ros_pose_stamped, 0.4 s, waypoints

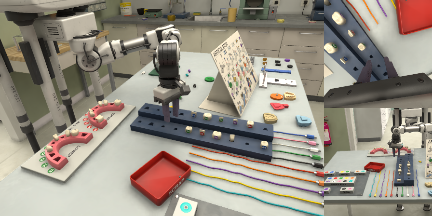R 679 -149 105, 2 0 -100, -40 -92 0, 35. Base. Camera 904 -759 531, -34 79 -52, 93 37 -5
pose: {position: {x: 0.6785, y: -0.1494, z: 0.1053}, orientation: {x: -0.979, y: 0.203, z: -0.010, w: 0.000}}
gripper: {position: 0.0346}
base: {forward: 0.0000, left: 0.0000, turn_left: 0.000}

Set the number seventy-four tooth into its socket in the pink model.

pose: {position: {x: 0.7388, y: -0.1210, z: 0.0738}, orientation: {x: -1.000, y: 0.011, z: 0.000, w: 0.005}}
